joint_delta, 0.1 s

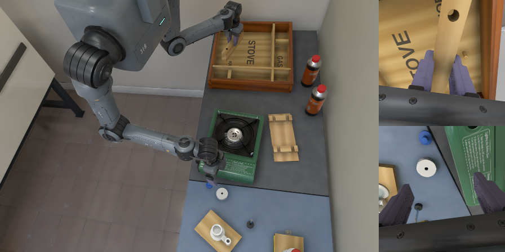R joints -13 4 -6 104 -13 -81 20, 383 -212 147, 16 0 -99, 0 100 0, 94. L joints -8 -12 56 104 23 -91 2, 180 517 145, 0 0 -100, -99 14 0, 27. Torso joints 677. Base. Camera 576 -583 1262, -31 41 -86, 90 41 -13

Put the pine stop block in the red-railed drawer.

R500501499500501500501500 L544537604452516499496473 B500500500
